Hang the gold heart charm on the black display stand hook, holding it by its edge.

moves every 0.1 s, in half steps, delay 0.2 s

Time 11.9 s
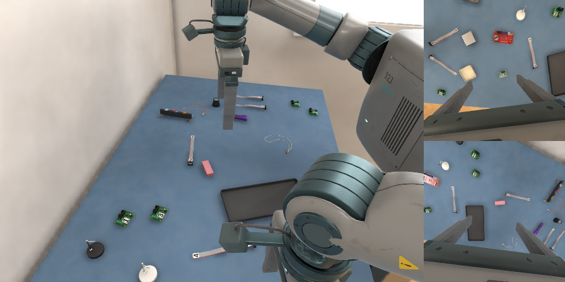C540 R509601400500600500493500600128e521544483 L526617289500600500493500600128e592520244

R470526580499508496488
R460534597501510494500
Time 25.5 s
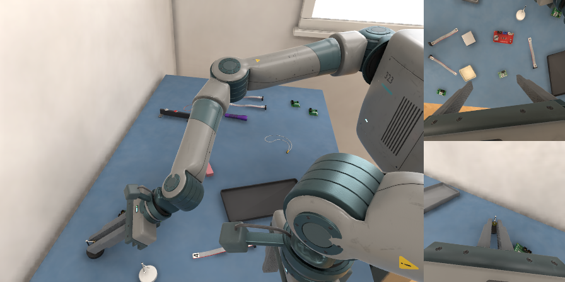C540 R431654337419557485481500598014e513590424 L526617289500600500493500600128e592520244

R501500502500500500516
hold
hold
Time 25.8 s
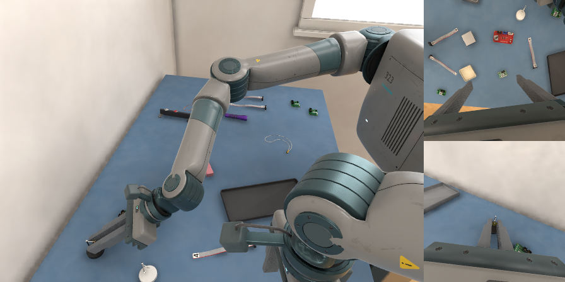C540 R431654337419557485481500598014e513590424 L526617289500600500493500600128e592520244

hold
R507492502
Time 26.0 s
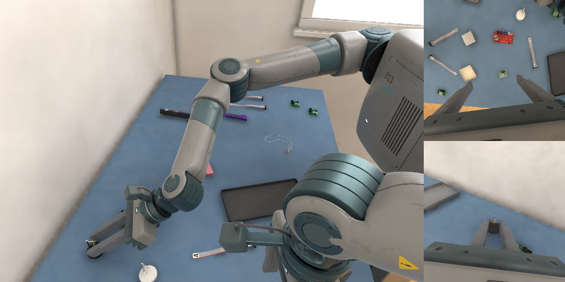C540 R431654337419557485481500598030e513590424 L526617289500600500493500600128e592520244

R515486504
R529476508
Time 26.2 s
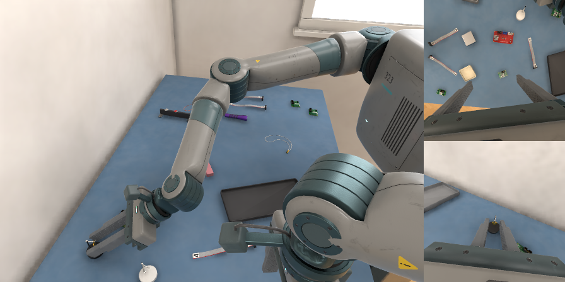C540 R431654337419557485481499598030e513590424 L526617289500600500493500600128e592520244

R543464511
R560446513
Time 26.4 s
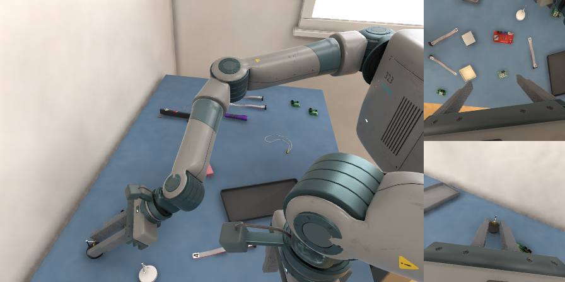C540 R432654337419557485481500598030e513589424 L526617289500600500493500600128e592520244

R572428513
R575420517
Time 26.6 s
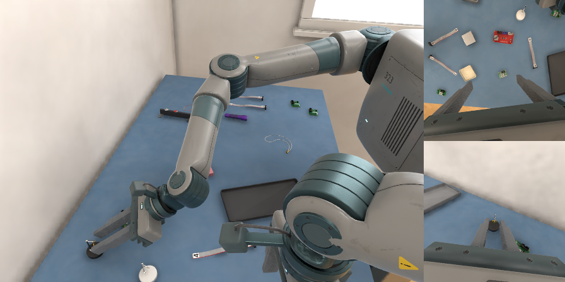C540 R435651338419557485481500598030e512587427 L526617289500600500493500600128e592520244

R567426513
R551442512
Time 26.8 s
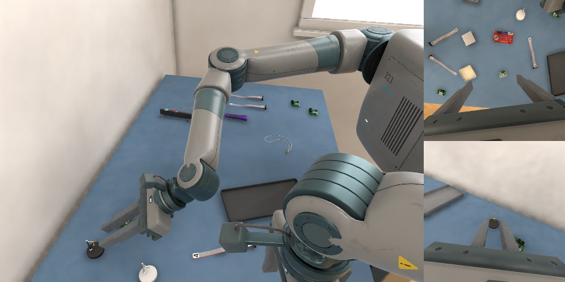C540 R441646339419557485481500598030e511583430 L526617289500600500493500600128e592520244

R533458508
R520474507
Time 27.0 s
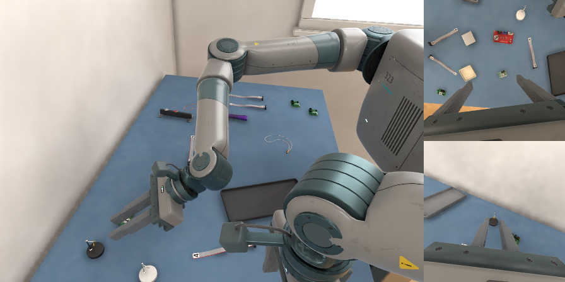C540 R447639340419557485481500598030e511578432 L526617289500600500493500600128e592520244

R511486504
hold
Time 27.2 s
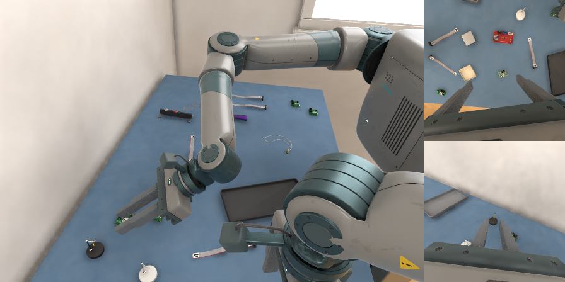C540 R450635341419557485481500598030e511576433 L526617289500600500493500600128e592520244

hold
hold
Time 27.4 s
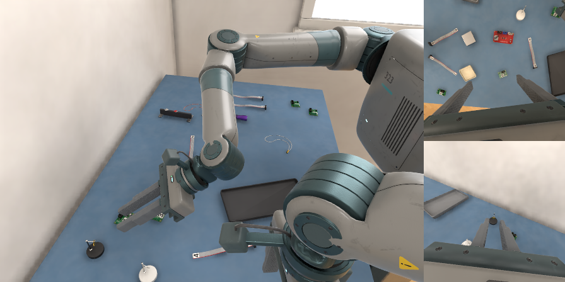C540 R451634341419557485481500598030e511575434 L526617289500600500493500600128e592520244

hold
hold
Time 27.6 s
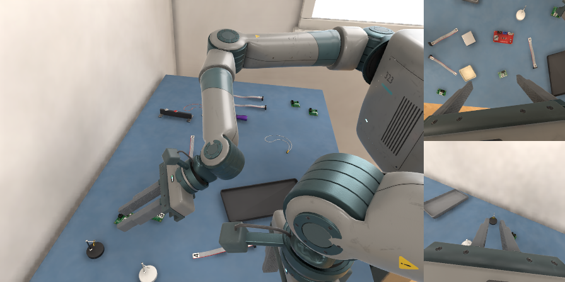C540 R451634341419557485481500598030e511574434 L526617289500600500493500600128e592520244

hold
hold
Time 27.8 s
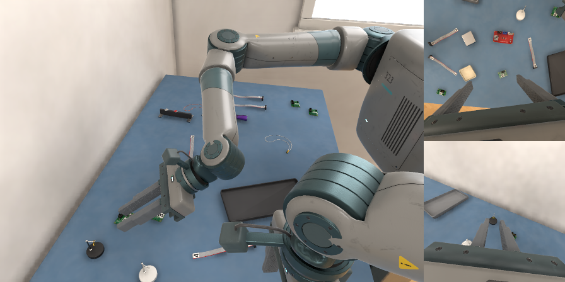C540 R451634341419557485481500598030e511574434 L526617289500600500493500600128e592520244

hold
hold
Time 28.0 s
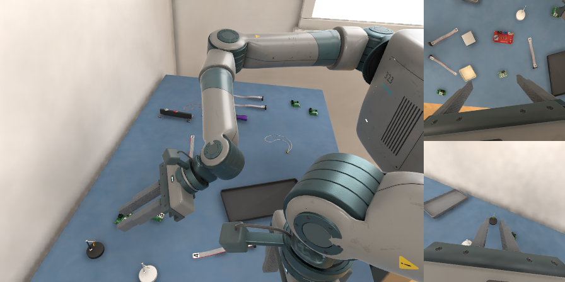C540 R451634341419557485481499598030e511574434 L526617289500600500493500600128e592520244

hold
hold
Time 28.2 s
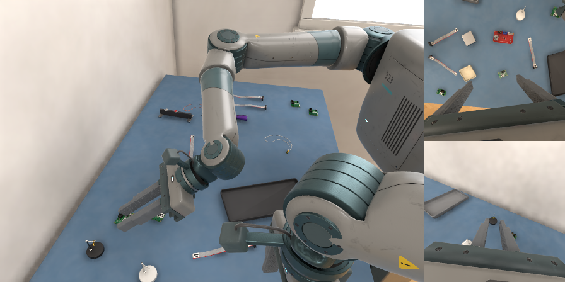C540 R451634341419557485481500598030e511574434 L526617289500600500493500600128e592520244

done
